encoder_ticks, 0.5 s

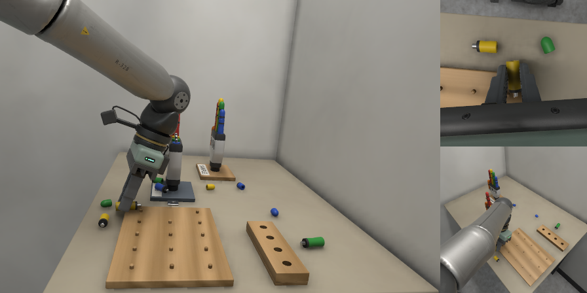R joints 46 67 65 98 -58 81 27, 510 -58 29, -33 -6 -94, -18 98 0, 15. Torso joints 498. Base. Camera 577 -678 281, 17 96 -20, 98 -15 10
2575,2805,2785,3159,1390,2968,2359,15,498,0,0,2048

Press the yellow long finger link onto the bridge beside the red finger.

2605,2813,2847,3111,1451,3023,2232,0,498,0,0,2048
